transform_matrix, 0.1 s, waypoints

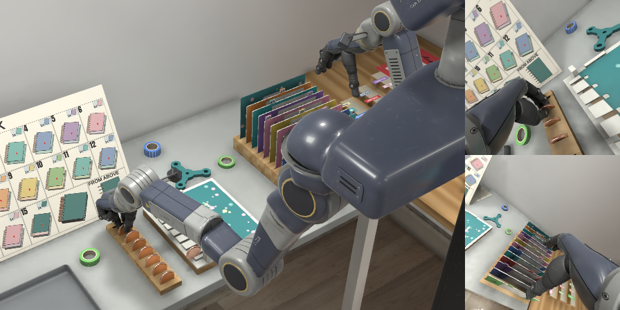R 482 -220 1127, 0 0 -100, 100 0 0, 96, tips 15 -12 123, 21 106 124, 4 106 125, -13 107 122, -28 104 102. L 613 276 838, 0 0 -100, -100 1 0, 0, tips 15 -39 124, 23 -54 125, 6 -54 126, -10 -40 63, -21 -39 57. Base. Camera -526 851 2049, 62 -48 -62, -59 -81 3
right matrix: 0.000 1.000 -0.002 0.482 1.000 0.000 0.000 -0.220 0.000 -0.002 -1.000 1.127; gripper: 0.096; thumb: 0.015 -0.012 0.123; index: 0.021 0.106 0.124; middle: 0.004 0.106 0.125; ring: -0.013 0.107 0.122; little: -0.028 0.104 0.102
left matrix: -0.008 -1.000 -0.004 0.613 -1.000 0.008 0.000 0.276 0.000 0.004 -1.000 0.838; gripper: 0.000; thumb: 0.015 -0.039 0.124; index: 0.023 -0.054 0.125; middle: 0.006 -0.054 0.126; ring: -0.010 -0.040 0.063; little: -0.021 -0.039 0.057
base: 0.000 0.000 0.000

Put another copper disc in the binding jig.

right matrix: 0.000 1.000 -0.001 0.482 1.000 0.000 0.000 -0.220 0.000 -0.001 -1.000 1.127
left matrix: 0.000 -1.000 -0.001 0.610 -1.000 0.000 0.000 0.274 0.000 0.001 -1.000 0.867; thumb: 0.017 -0.055 0.118; index: 0.022 -0.046 0.122; middle: 0.005 -0.045 0.122; ring: -0.010 -0.041 0.059; little: -0.021 -0.040 0.053
base: 0.000 0.001 0.000
